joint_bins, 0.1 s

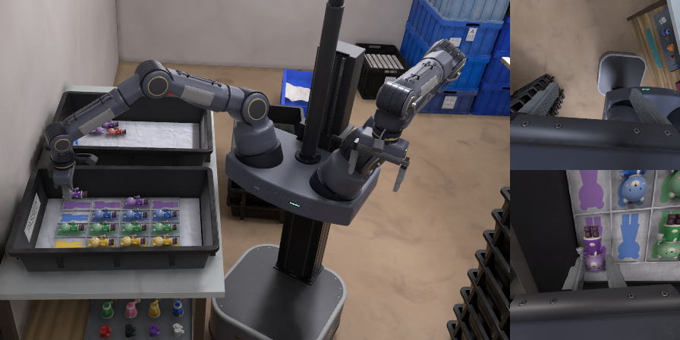R joints 27 56 -16 50 -10 66 -157, 527 -552 60, -9 -6 -99, 80 59 -11, 30. L joints -17 -13 -11 104 -22 91 6, 301 300 375, 0 0 -100, 0 -100 0, 110. Torso joints 519. Base. Camera 1458 531 1184, -73 -35 -59, -50 86 9

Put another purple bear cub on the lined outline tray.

129 130 128 127 128 126 128 52 128 128 128 128 128 128 128 255 128 128 128 128
